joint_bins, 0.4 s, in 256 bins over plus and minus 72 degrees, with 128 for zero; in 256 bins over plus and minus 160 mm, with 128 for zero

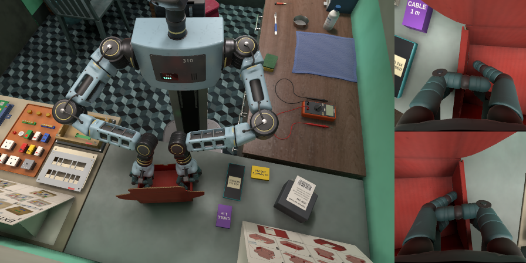R joints 67 41 -92 115 -141 91 -14, 466 -166 841, 42 -25 -87, -4 -97 25, 0, tips 19 -12 133, 19 -21 84, -19 10 127, -19 -13 132. L joints 75 19 -101 103 -131 90 8, 452 47 837, 39 21 -90, 17 -97 -15, 0, tips 18 30 131, 19 24 81, -19 -6 127, -19 14 128. Torso joints 687. Base. Camera 748 105 1834, -47 -4 -88, -3 100 -3

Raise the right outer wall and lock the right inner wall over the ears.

128 128 128 128 128 128 128 0 128 105 128 128 130 128 128 149 133 128 116 128 128 128 128 128 128 128 128 1 128 128 128 128 128 128 128 128 128 128 128 128 128 128 128 128
